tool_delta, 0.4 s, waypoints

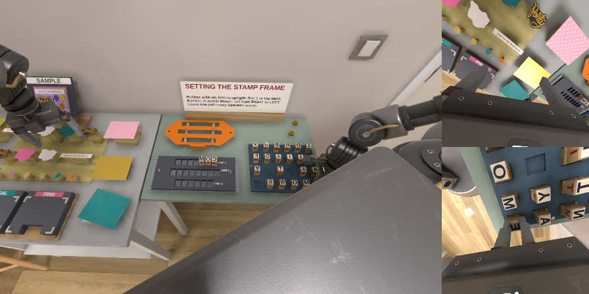R 358 683 308, 0 100 0, 3 0 100, 20. L -517 511 389, 0 100 0, 92 0 39, 110. Base. Head -28 55. Camera 716, 0 82 57, 100 0 0

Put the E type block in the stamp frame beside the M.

R519503442500500500480 L500500500 B500500500
